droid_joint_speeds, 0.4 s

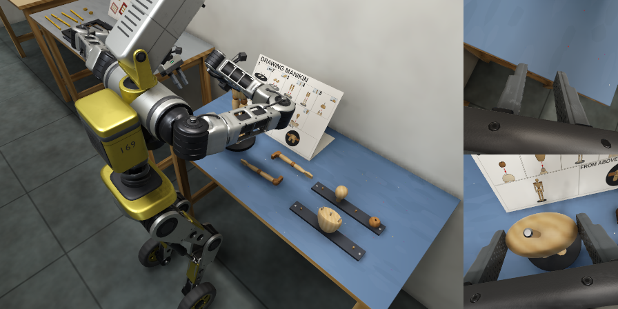R joints 78 9 -80 106 -133 100 85, 451 41 248, 55 3 -84, 7 -100 1, 78. L joints 47 87 -65 102 -60 58 -76, 383 352 155, 16 -56 -82, -97 -26 -1, 31. Torso joints 416. Base. Camera -257 -738 979, 45 53 -72, 75 -66 -1

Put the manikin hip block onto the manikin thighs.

[-0.04, 0.01, -0.04, -0.01, -0.04, -0.04, 0.01, 0.38, 0.00, 0.00, 0.00, 0.00, 0.00, 0.00, 0.00, 0.72, 0.000, 0.000, 0.000, 0.000]
